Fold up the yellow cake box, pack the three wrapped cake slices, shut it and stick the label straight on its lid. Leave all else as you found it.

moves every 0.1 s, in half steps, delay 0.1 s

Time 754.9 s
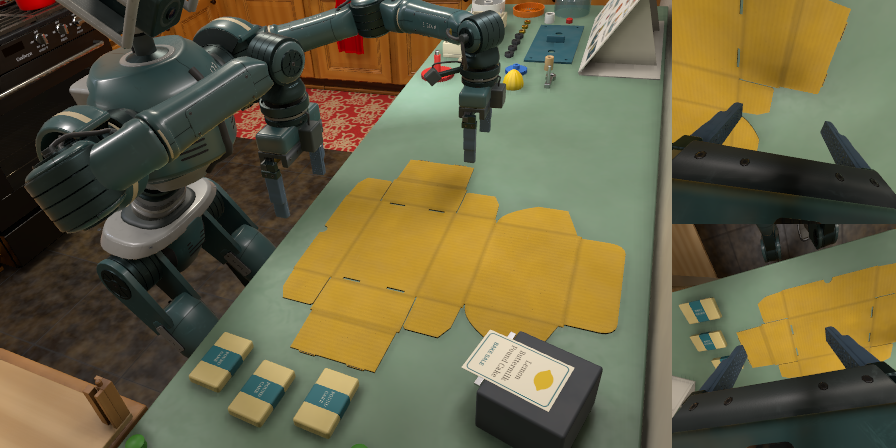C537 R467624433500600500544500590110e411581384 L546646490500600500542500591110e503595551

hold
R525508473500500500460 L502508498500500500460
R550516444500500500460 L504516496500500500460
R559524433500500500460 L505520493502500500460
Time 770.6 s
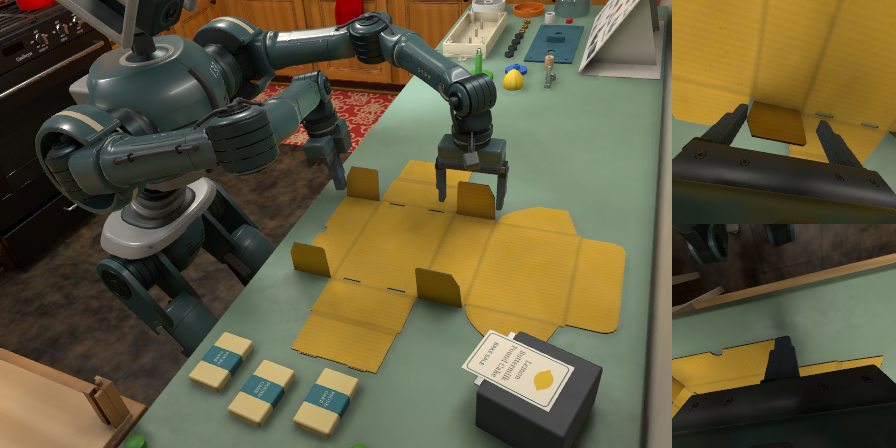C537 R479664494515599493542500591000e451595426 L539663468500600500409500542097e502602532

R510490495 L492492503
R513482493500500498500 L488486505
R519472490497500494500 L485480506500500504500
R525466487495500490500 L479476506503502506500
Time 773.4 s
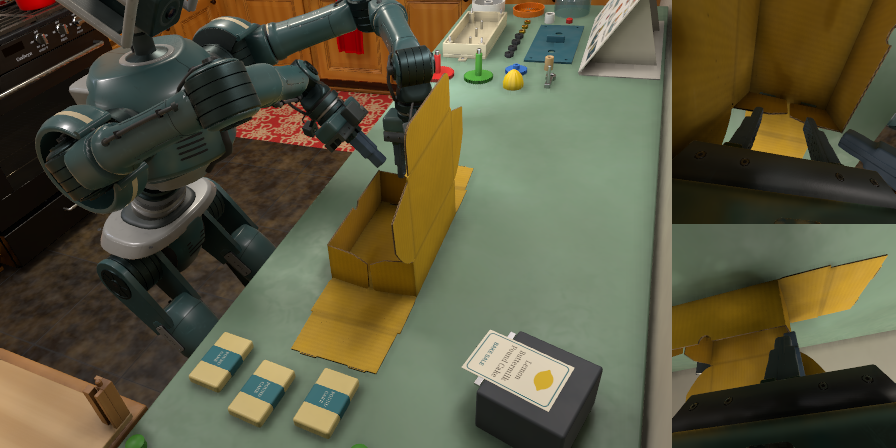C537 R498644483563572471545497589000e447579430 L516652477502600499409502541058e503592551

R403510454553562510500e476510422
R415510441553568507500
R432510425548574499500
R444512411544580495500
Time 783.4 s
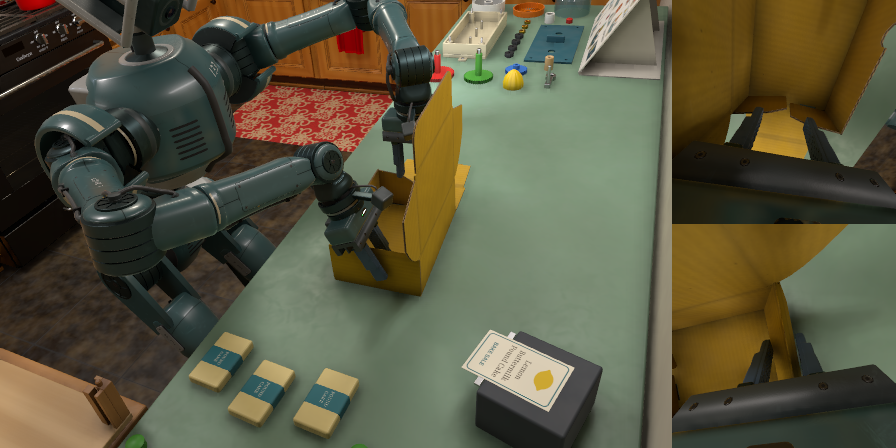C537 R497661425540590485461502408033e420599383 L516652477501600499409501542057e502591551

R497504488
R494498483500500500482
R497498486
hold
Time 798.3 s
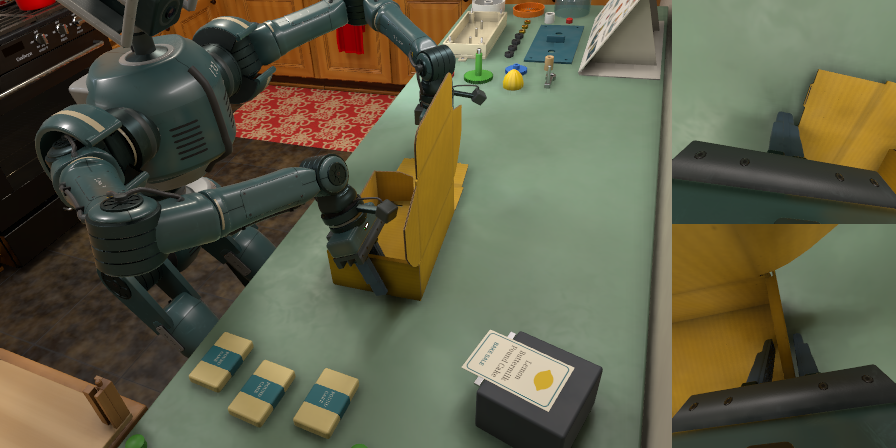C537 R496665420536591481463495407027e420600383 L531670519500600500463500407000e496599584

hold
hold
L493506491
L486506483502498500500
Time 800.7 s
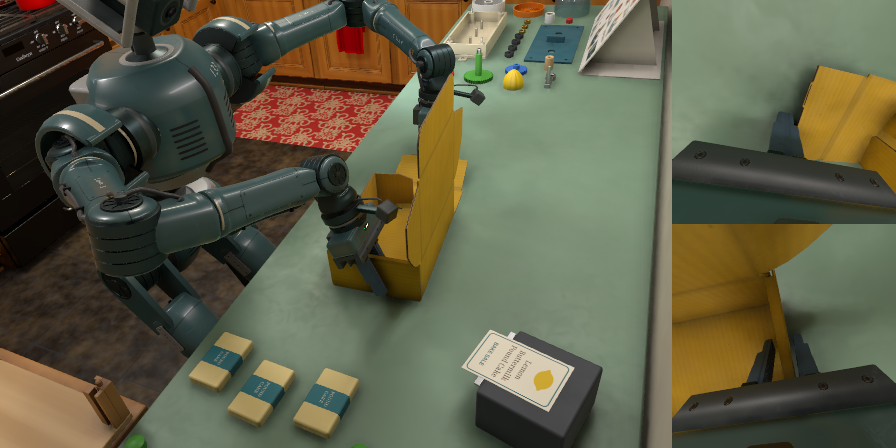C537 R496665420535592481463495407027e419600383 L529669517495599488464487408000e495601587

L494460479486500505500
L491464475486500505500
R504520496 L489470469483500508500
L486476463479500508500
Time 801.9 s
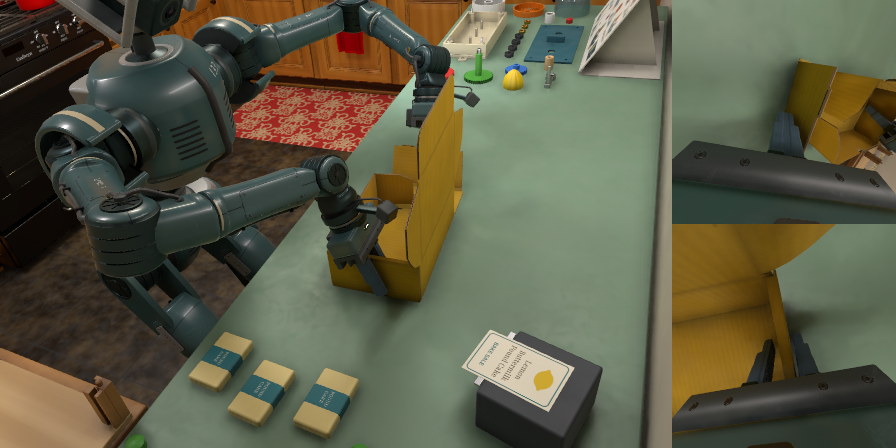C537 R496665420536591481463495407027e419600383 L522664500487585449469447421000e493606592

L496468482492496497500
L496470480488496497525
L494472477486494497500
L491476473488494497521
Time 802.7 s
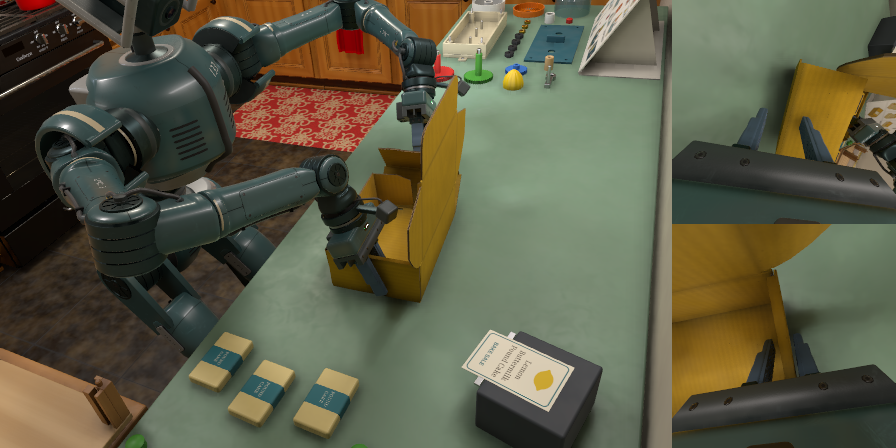C537 R496665420536591481463495407027e419600383 L519653490495577437471438427051e492604593

L493500473497496494500e507494487
L499504490
hold
hold
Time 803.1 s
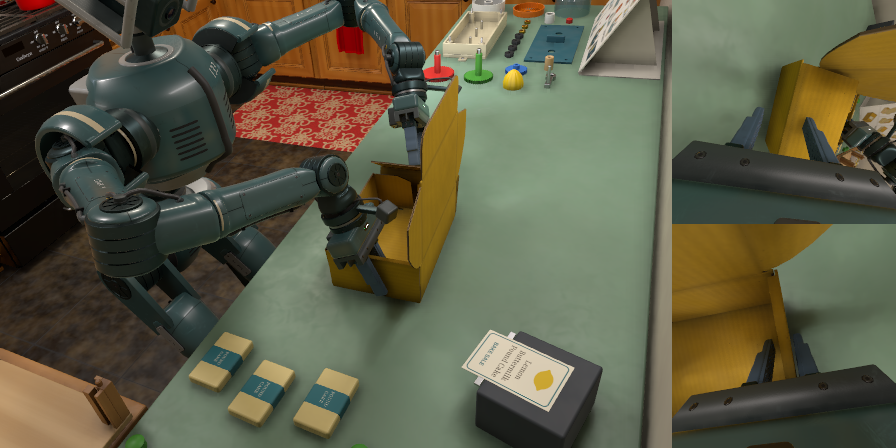C537 R496665420536592481463495407027e419600383 L517652484501576435471438427056e493602591

L493502475509498493500
L485498449518496484495
L484496439526494477500
L489498449528492475492
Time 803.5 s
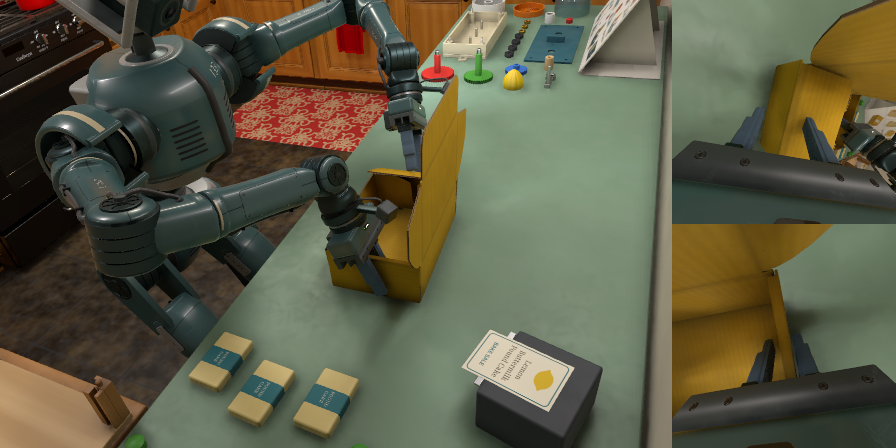C537 R496665420536591481463495407027e419600383 L515651479507579440468444423053e496598585

L496508464524492475500
L506520479520494476494
L513530493524496479500
L514540497531498485496
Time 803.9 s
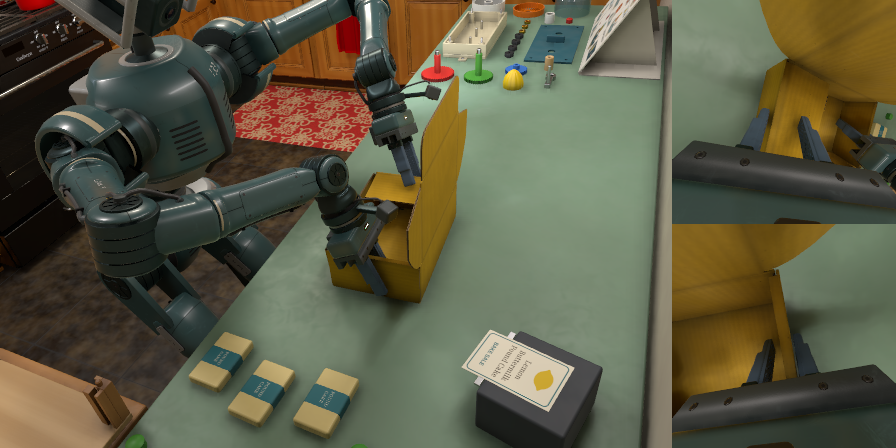C537 R496665420536591481463495407027e420600383 L514651471526586455464465413040e499589569

L514546499533500487500
L510544499533500488500
L506542503529500491500e502492441
L505534506521500492497
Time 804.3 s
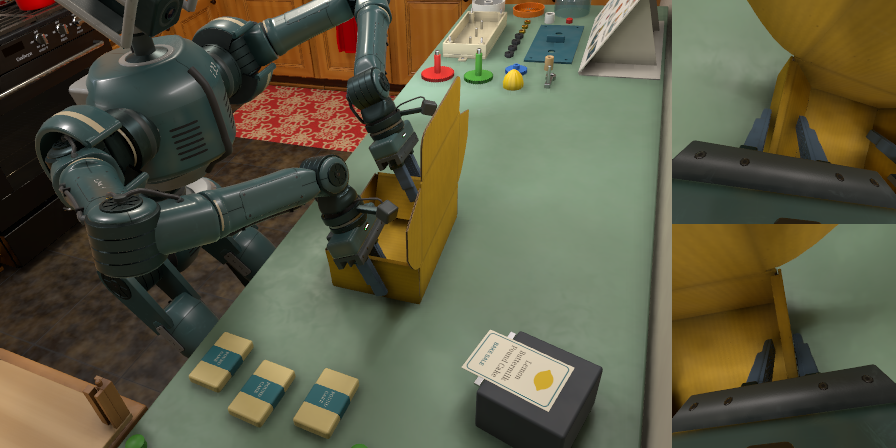C537 R496665420536592481463495407027e419600383 L515659471536590475462490408036e501587556

L505524508
L507514507504500500480
L507504511
L510498517502498500482
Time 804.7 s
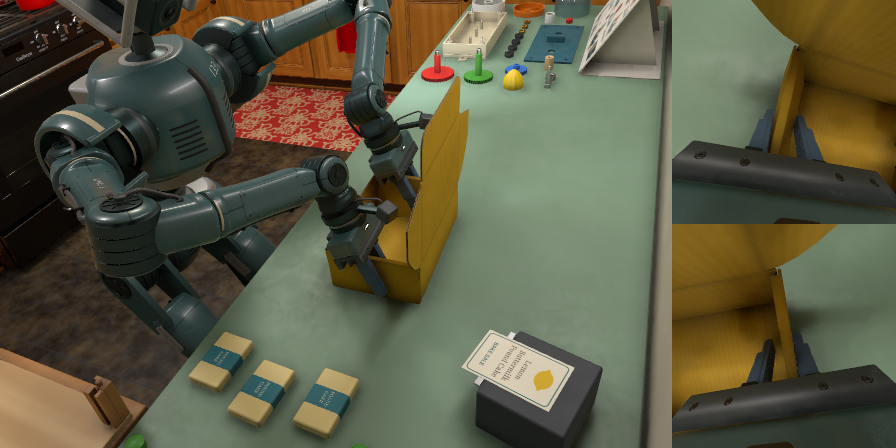C537 R496665420536592481463495407027e420600383 L516663472539590483462500408029e501587550

hold
hold
L504502504506500499495
hold
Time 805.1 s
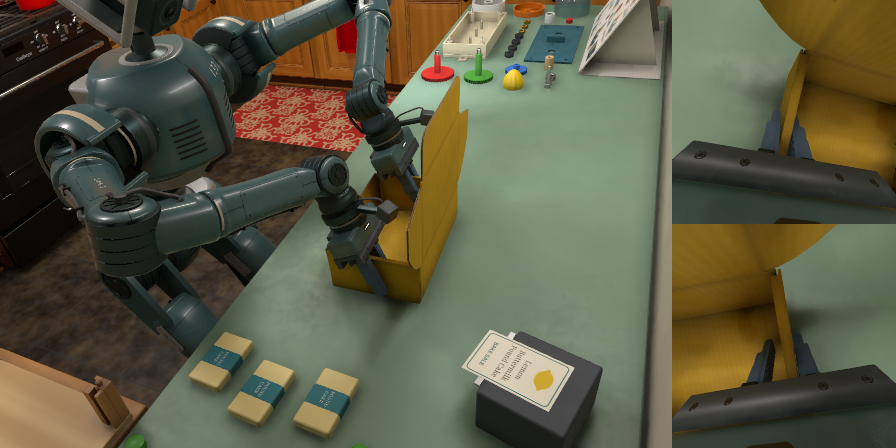C537 R496665420536592481463495407027e420600383 L516662474539590482461499408011e501586553

L504502502502498502500
hold
L504502502502498502500
L506504503508498499500
L507504507514498497505
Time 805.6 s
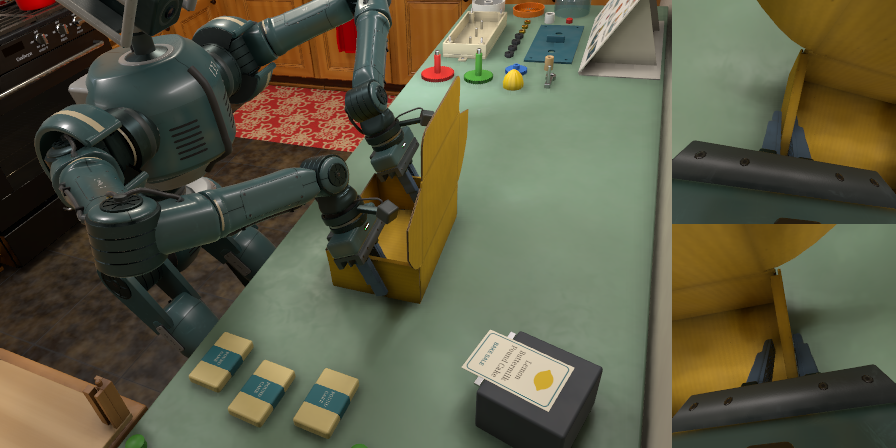C537 R496665420536592481463495407027e420600383 L517662474540590484461501408009e501586552

L507506511519496494500
L507506511521496494505
L507506511519498494500
L507506509515498494500
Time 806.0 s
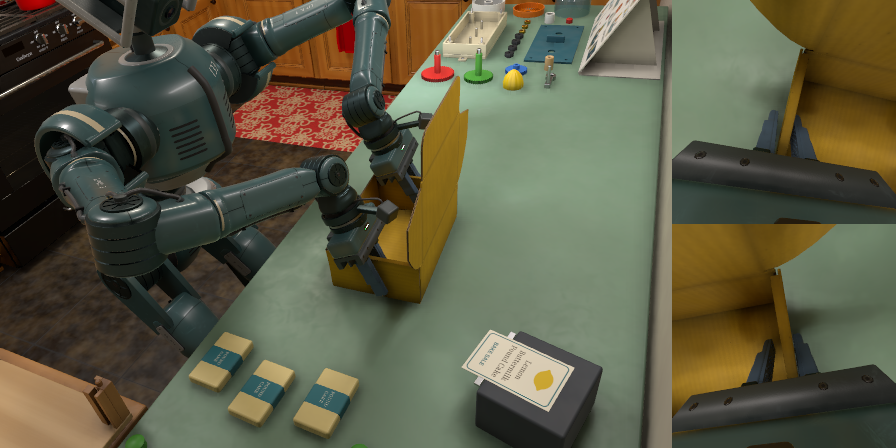C537 R496665420536592481463495407027e420600383 L517663475543590493462512408018e500585547

L507514511512498497500
L507524511
L507532511
L507540511504498502497
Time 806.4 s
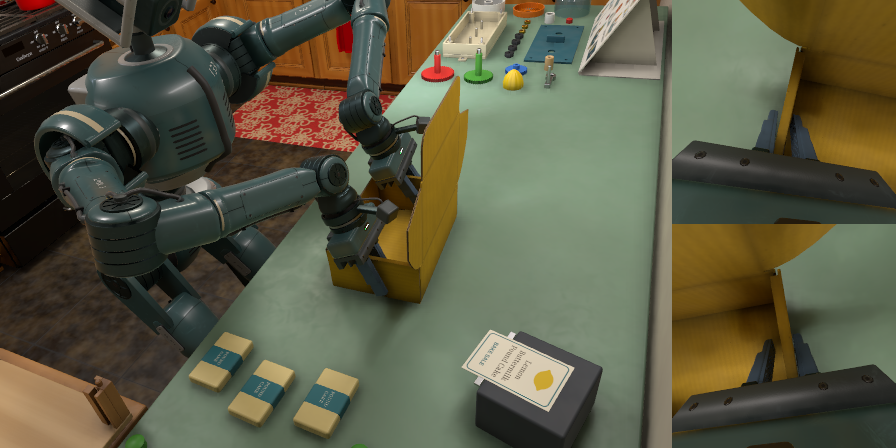C537 R496665420536591481463495407027e420600383 L517663475546589498462518409020e500584544

L507542511506498501506
L507542511506498499508
L509546511506498499507
L509550511506498497510e502516484
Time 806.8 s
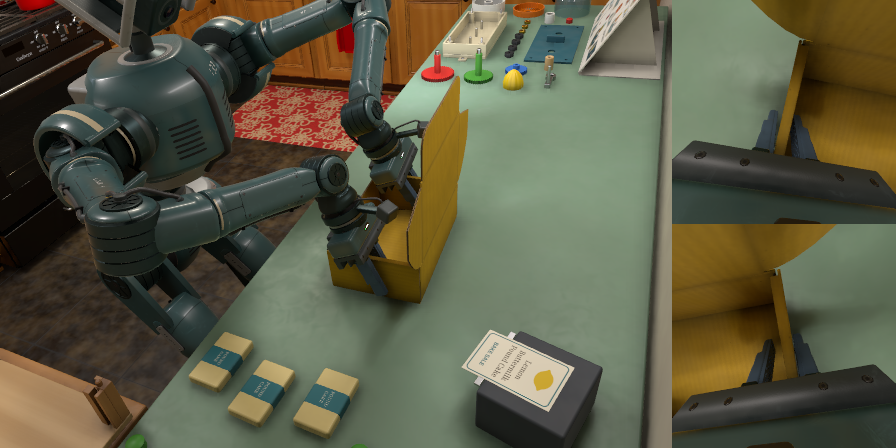C537 R496665420536591481463495407027e420600383 L517665475545589497462516409019e501586544

L509546511506500495508
hold
R502520498
hold
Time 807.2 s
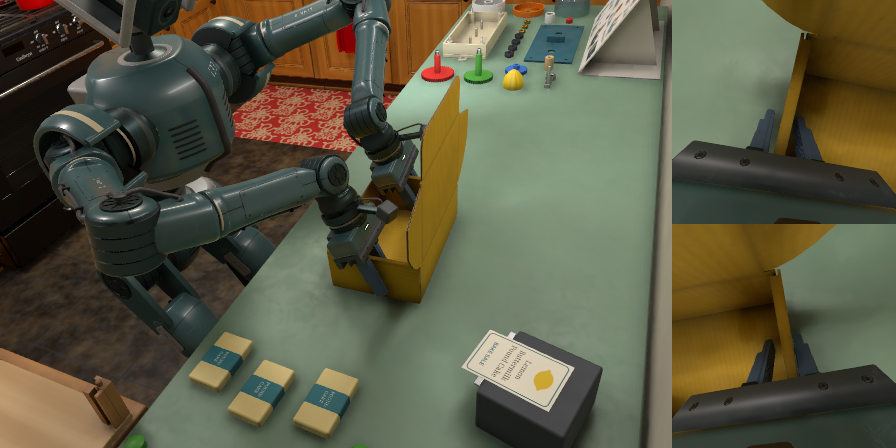C537 R496665420536591481463495407027e420600383 L517667476542591500462518409028e501586543

L513538505499500488500
hold
hold
L512532503499500488508
L512516503
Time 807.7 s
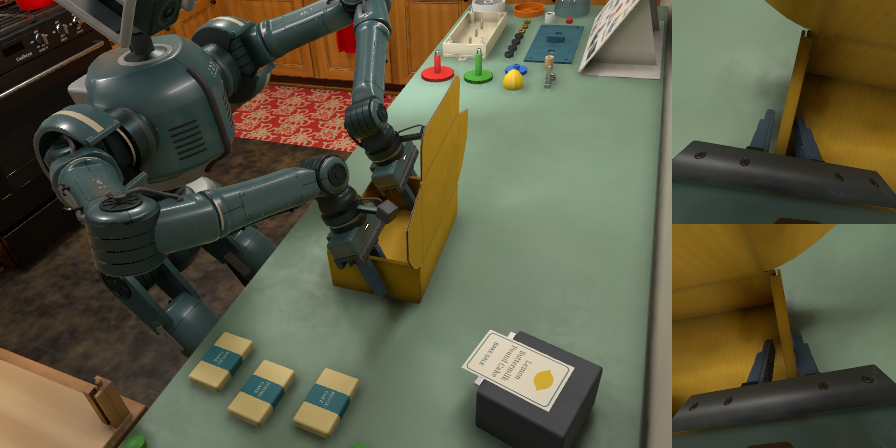C537 R496665420536591481463495407027e420600383 L517667476541591501462518409028e501586543

L512498503
L512496503
hold
hold
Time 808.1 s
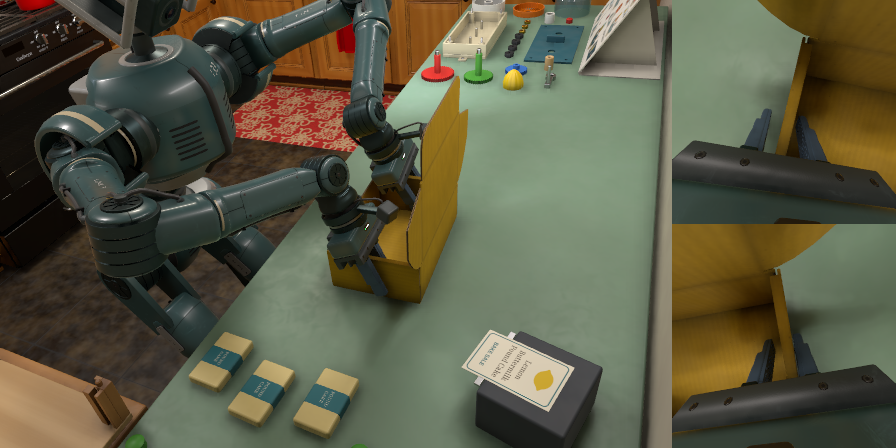C537 R496665420535592481463495407027e420600383 L517666476544590502463520409036e500586543

hold
R499504490494502497500 L507498493488502501500
R496486484492504497500 L508488485477504506500
R501456490499502492500e481478492 L505460487475504509500
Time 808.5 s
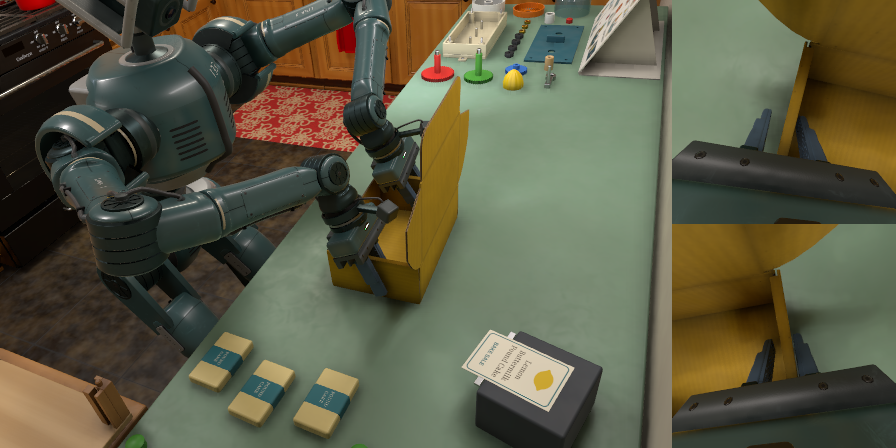C537 R496665419534591478462492408027e420600384 L518665475543590496463514408036e500586544

R502426502511500491500e475470491 L499430490481502506500
R503412506511500493500e477464494 L497412492488500503500
R500412498506500497500 L496412500496506502500
R484432463507502507500 L491434527511528505500
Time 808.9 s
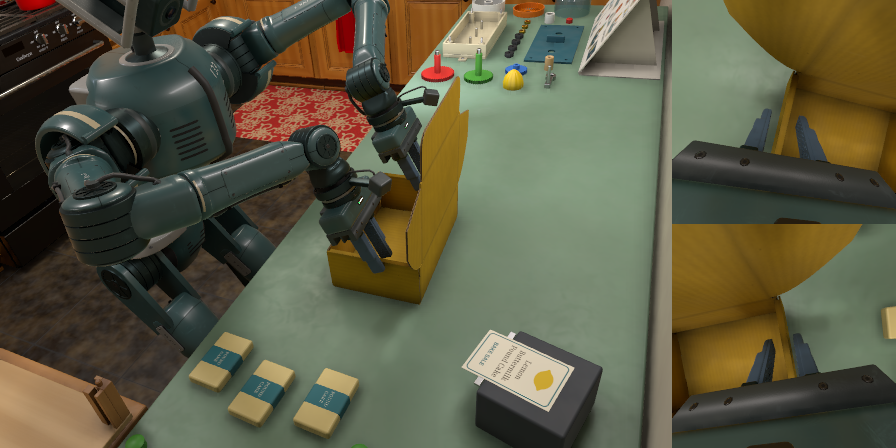C537 R496649419539591483461499408027e415594382 L518650473539591485461502408036e499582553

R466458429510504517540 L484460554525550505500
R456484408512504521540 L479478571529564507500e487492564
R454498404510504521540 L476488579529568509500
R454506402510504521540 L477492585527568509500
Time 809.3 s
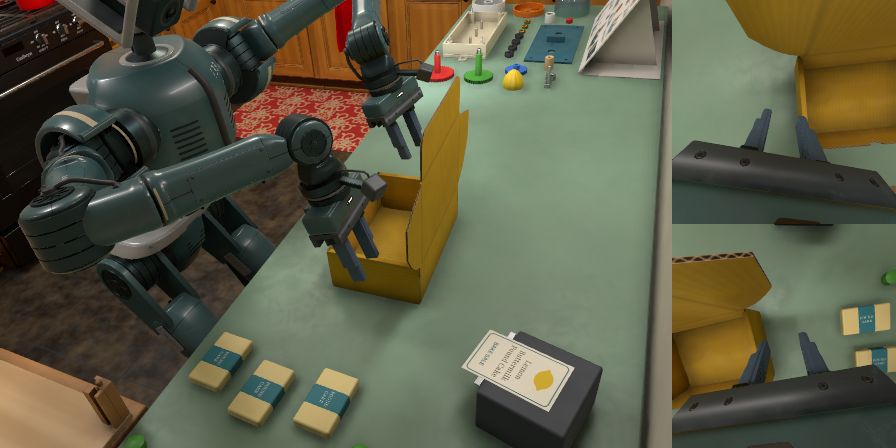C537 R489641403527596489459501409046e406591378 L514641486529595487429513431036e496578565

R454512402510504521540 L477496585525568509500
R454518402508504521540 L475496585523570510500
R454524404508504521540 L475496585521570512500
R457536412508504519533e487512495 L475498585519570512500e477524565
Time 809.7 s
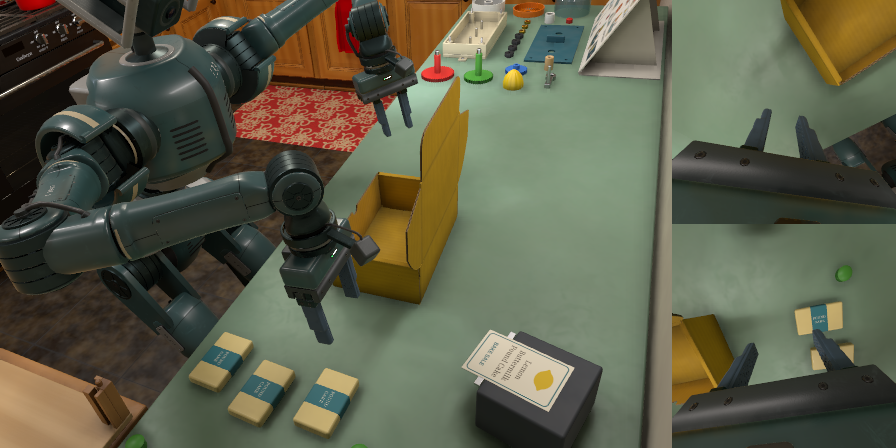C537 R478643381511599496456501410082e398595374 L509639504517598493403515479036e493582581

R464550423506502517500 L475500585516570514500e470522563
R479546456503502512500 L477500583514570515500
R493536487 L480500575512566515500
R500526500 L489500545507542509500
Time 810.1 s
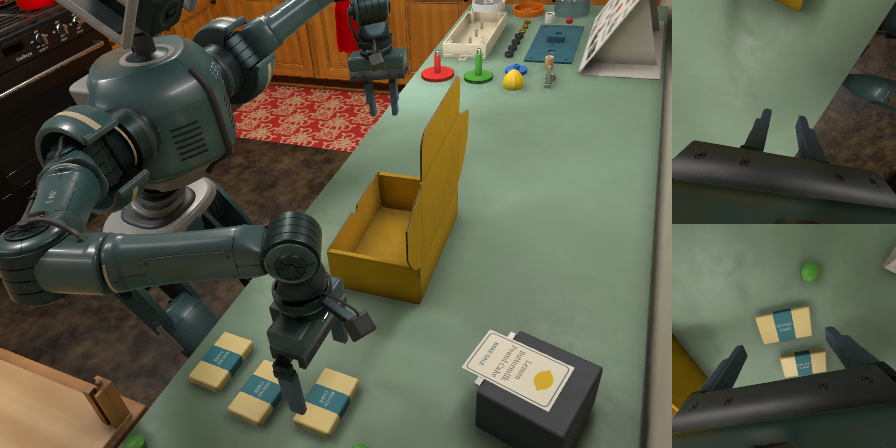C537 R472653368500600501454500411110e396598373 L503639523503600498405504532036e486587595

R500520500 L495502515
R502514500
R500508500
hold
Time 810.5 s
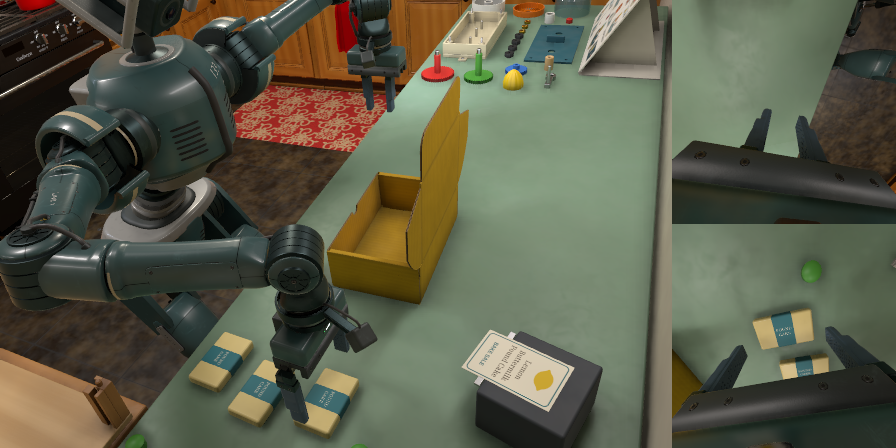C537 R472657368500600500454500411110e396600373 L502639526500600500410500543036e485590599

hold
L500500500
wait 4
R500498502
hold
R500500500
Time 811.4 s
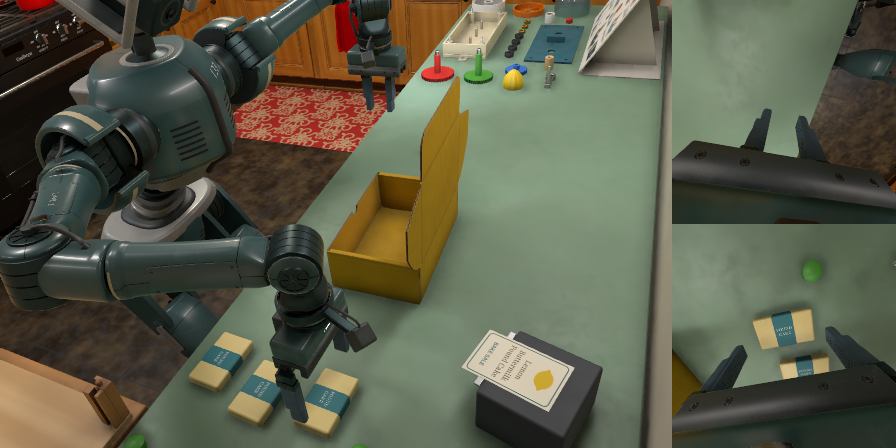C537 R472657368500600500454500411110e396600373 L502639526500600500410500543036e485590599

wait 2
R500524500
R500546500
R500550500
R500542500
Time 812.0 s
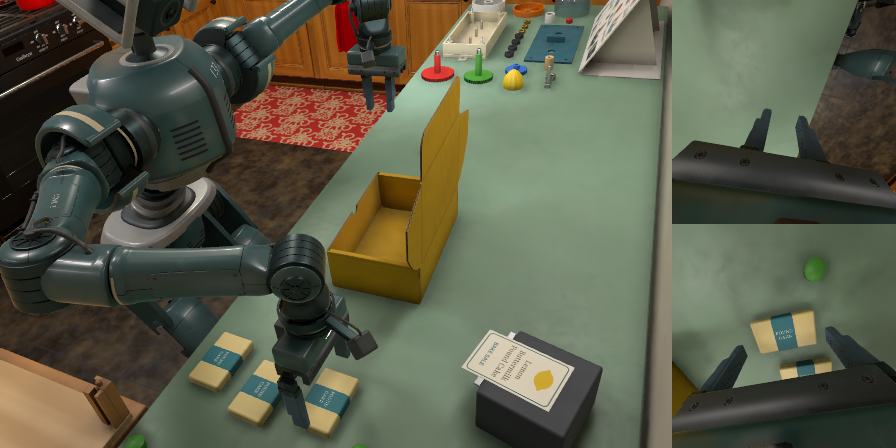C537 R472661368500600500454500411110e397602373 L502639526500600500410500543036e485590599

R500530500
R500518500500498500497
R500508500
R500502500500500500497
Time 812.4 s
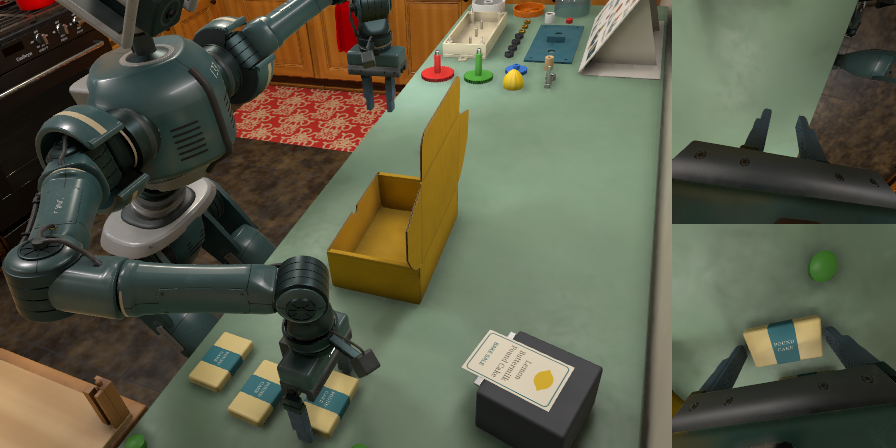C537 R472668368500600500455500411107e397605373 L502639526500600500410500543036e485590599

hold
R500500500500500500497
hold
R500500500500500500497
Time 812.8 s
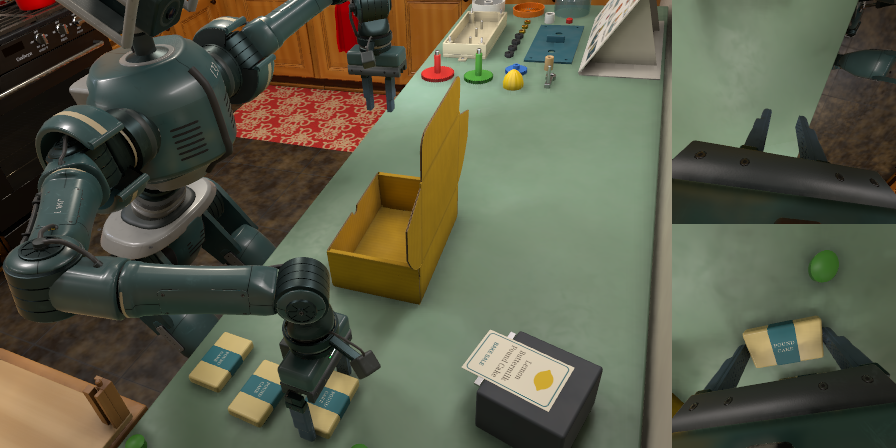C537 R472669368500600500455500411101e397605373 L502639526500600500410500543036e485590599

hold
R500500500500500500497
hold
R500500500500500500497
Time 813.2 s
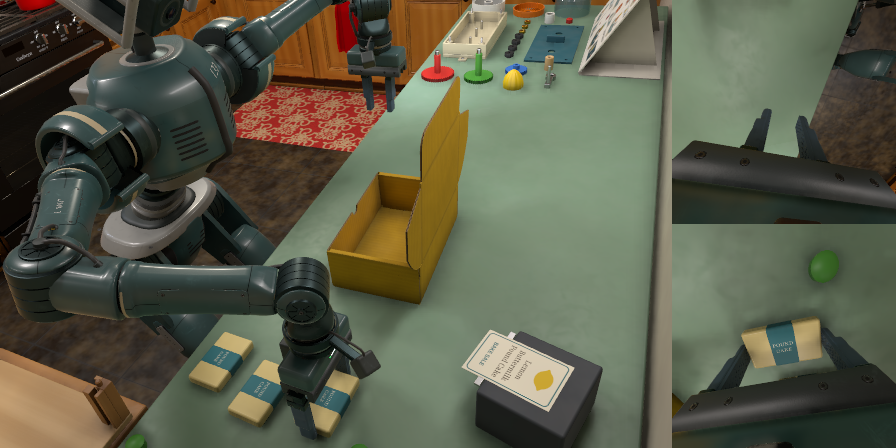C537 R472669368500600500455500411095e397605373 L502639526500600500410500543036e485590599

hold
R500498500
R500488500
R500474500500500500497
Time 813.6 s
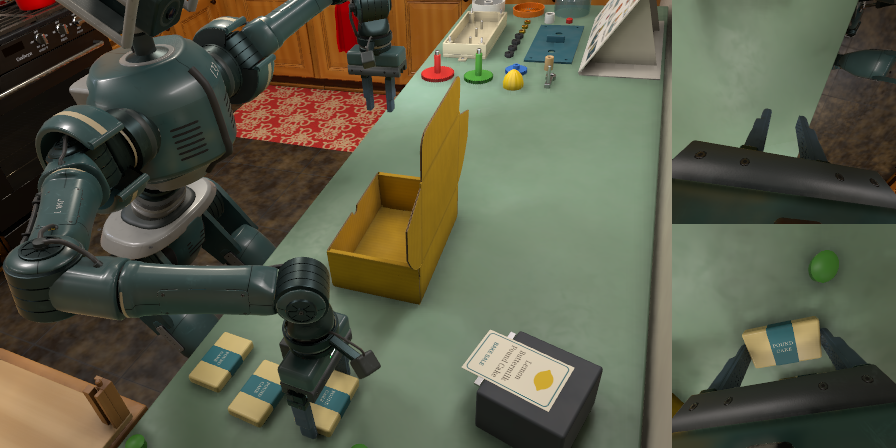C537 R472669368500600500455500411093e397605373 L502639526500600500410500543036e485590599

R500454500500500498496
R501438506498498498508
R503428532496486498500
R506426562492474497508e494462505
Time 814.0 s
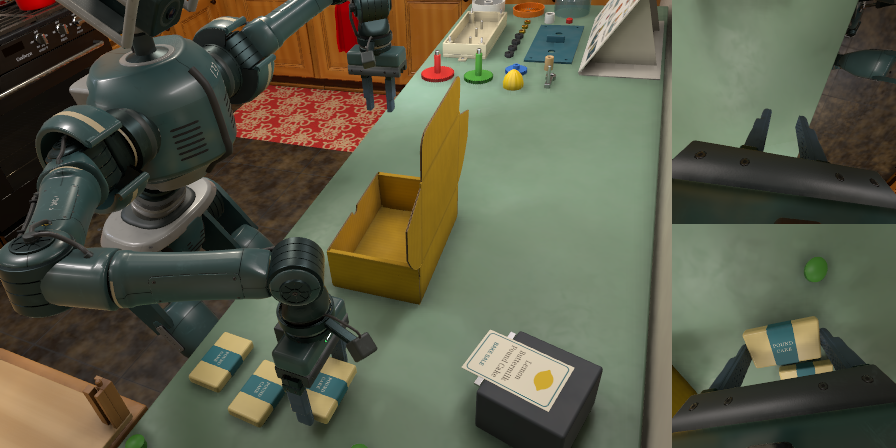C537 R472659368501600499455500411092e396602373 L502639526500600500410500543036e485590599

R509434584487464495500
R512444595485458495500
R514454599488456497500
R517458601488454499500
